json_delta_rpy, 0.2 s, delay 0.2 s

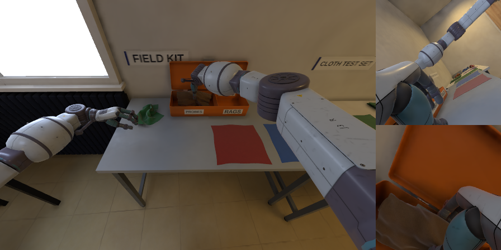R 1047 -46 912, 9 0 -100, 100 1 9, 41, tips 21 28 153, 30 89 154, 6 90 155. L 713 302 935, 10 -69 -72, -10 71 -70, 30, tips 21 -33 153, 30 -83 154, 6 -83 154. Base. Head 0 45. Camera 195 0 1449, 71 0 -71, 0 -100 0

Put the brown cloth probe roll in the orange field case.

{"right": {"position": {"x": -4.7, "y": 0.5, "z": -2.5}, "rotation": {"roll": 0.1, "pitch": 1.1, "yaw": 0.0}, "grip": 0.22}}
